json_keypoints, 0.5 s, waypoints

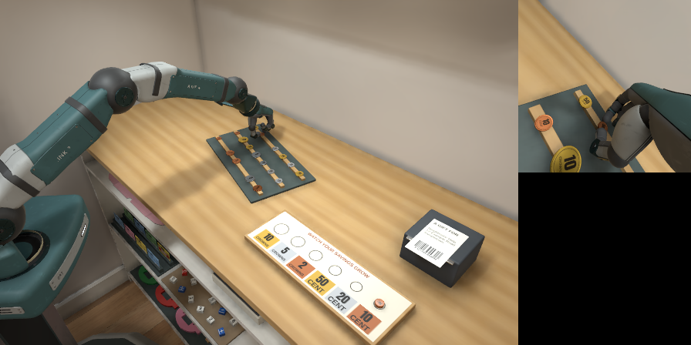R 578 550 12, 0 0 -100, 70 71 0, 5, tips 18 31 106, 18 60 108, 7 44 74. Camera 605 -563 694, -3 80 -60, 100 0 -6
{"arm": {"points": [577.9, 550.0, 132.1, 568.6, 541.2, 12.1, 586.4, 559.2, 12.1], "thumb": [17.8, 31.3, 106.5], "index": [18.1, 59.7, 108.1], "middle": [6.5, 43.6, 73.6]}}

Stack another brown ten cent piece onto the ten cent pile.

{"arm": {"points": [580.6, 542.0, 147.4, 573.1, 535.1, 27.4, 587.3, 549.2, 27.4], "thumb": [17.7, 35.5, 104.0], "index": [19.2, 54.3, 105.5], "middle": [6.6, 43.7, 68.1]}}
